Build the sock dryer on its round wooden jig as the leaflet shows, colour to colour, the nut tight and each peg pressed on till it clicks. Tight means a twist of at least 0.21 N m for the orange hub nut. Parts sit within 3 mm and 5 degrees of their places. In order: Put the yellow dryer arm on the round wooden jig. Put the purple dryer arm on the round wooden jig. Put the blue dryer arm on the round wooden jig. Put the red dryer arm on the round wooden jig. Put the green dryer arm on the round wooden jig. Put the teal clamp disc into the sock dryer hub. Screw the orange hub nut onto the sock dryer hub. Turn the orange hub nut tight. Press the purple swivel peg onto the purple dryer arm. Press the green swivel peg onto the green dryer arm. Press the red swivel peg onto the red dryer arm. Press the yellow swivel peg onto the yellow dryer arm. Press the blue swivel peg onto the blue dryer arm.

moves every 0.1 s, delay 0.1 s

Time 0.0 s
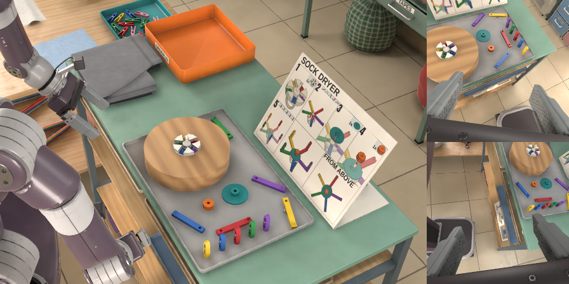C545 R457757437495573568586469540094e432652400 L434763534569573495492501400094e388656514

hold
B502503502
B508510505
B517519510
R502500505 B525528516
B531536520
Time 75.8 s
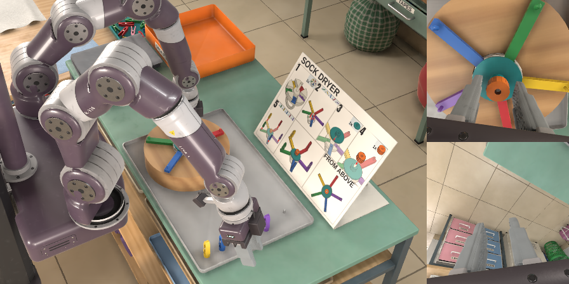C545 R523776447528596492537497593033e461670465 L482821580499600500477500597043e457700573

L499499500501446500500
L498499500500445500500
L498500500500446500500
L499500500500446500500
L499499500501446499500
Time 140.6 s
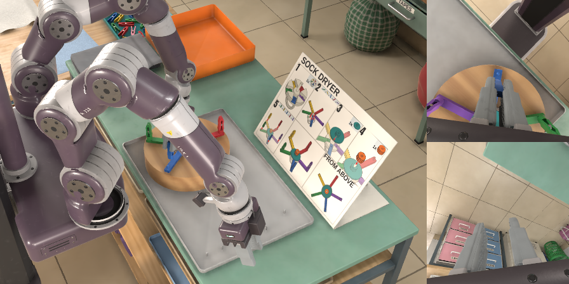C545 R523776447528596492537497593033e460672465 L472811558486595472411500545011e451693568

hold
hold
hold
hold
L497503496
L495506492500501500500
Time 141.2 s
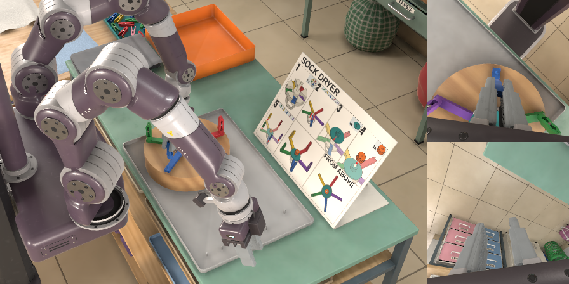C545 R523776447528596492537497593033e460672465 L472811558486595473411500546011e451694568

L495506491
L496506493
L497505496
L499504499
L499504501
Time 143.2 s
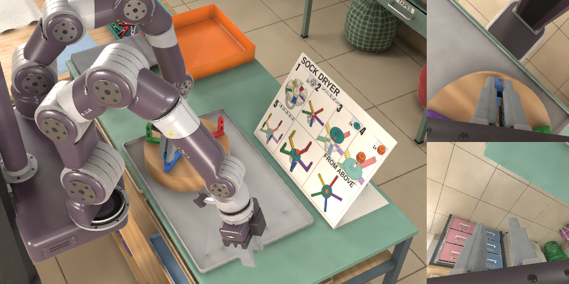C545 R523776447528596492537497593033e460672465 L470818555485595473412500547011e454699567

L499500500500500500519
L499500500
hold
hold
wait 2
L499489500
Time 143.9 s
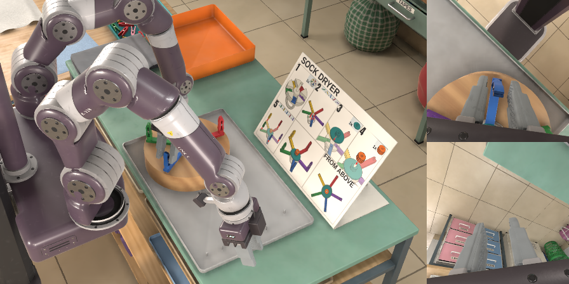C545 R523776447528596492537497593033e460672465 L470818555485595473412500547030e454699566

L499478500
L498472500
L498468501501500499530
L495465501504500496500
L492464501506499492500
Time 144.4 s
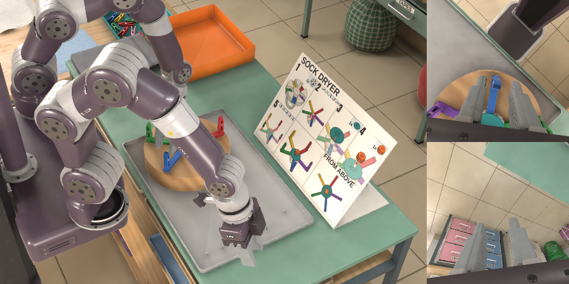C545 R523776447528596492537497593033e460672465 L470806555487595473412501547048e448689565

L491468501507499490500
L489472501508499488500
L489476502509499487500
L489479502509499488500
L489479502509499489500
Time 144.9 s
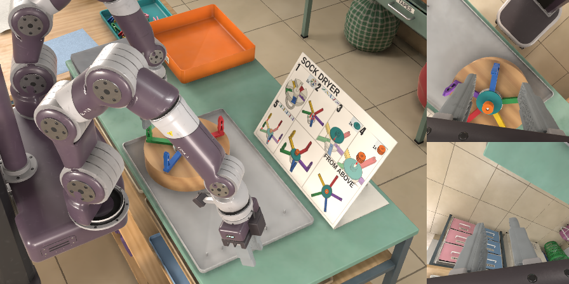C545 R523776447528596492537497593033e460672465 L465790556507599487412512546060e427673558

L490481502508500489500
L492485502506500491500
L495490501504499494500
L498495500502500497500
hold
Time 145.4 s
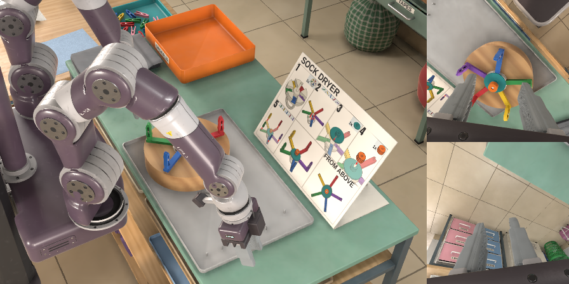C545 R523776447528596492537497593033e460672465 L460781556526597501415522547060e411665554

hold
hold
hold
hold
hold
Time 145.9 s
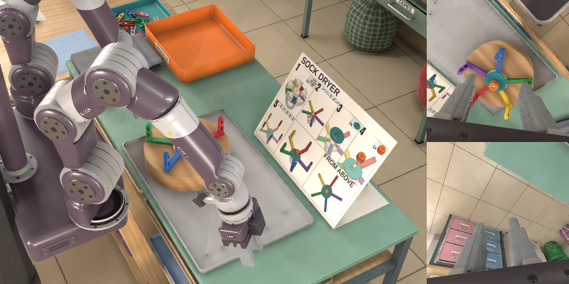C545 R523776447528596492537497593033e460672465 L460780556526597501415522548060e411665554

hold
hold
hold
hold
hold
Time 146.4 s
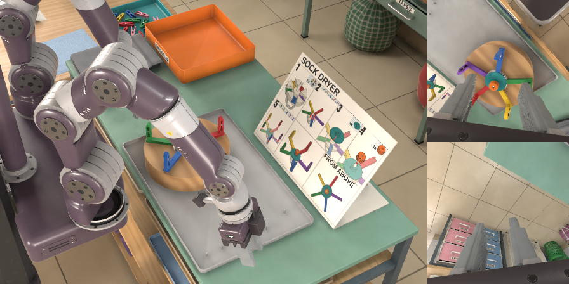C545 R523776447528596492537497593033e460672465 L460780556526597501415522548060e411665554

done
